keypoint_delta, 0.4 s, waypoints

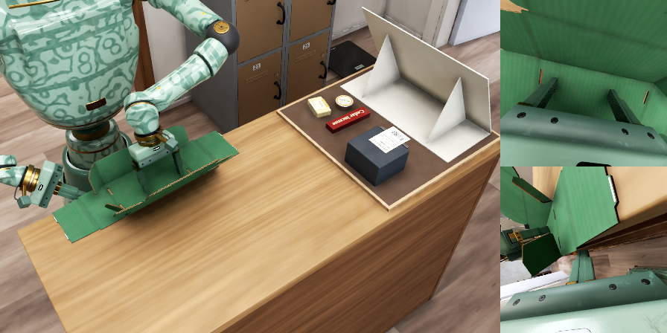R -443 1067 908, 85 52 2, -48 80 -37, 0. L -232 1035 940, 16 96 -21, -80 0 -60, 93. Base. Camera 1052, 0 72 69, 100 0 0

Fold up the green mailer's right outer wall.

R501471497503494493499501490 L500510501498500501499501500 B500500500
